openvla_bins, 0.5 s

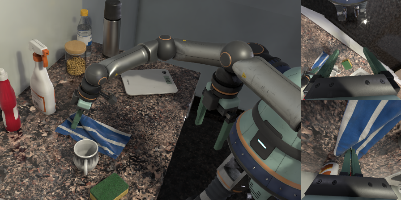R -261 84 1038, -43 71 57, 1 63 -78, 2. L 149 83 774, -13 76 64, 42 62 -66, 80. Camera 1684, 13 -76 -64

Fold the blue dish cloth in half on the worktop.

128 115 113 128 128 128 9 128 128 128 128 128 128 255
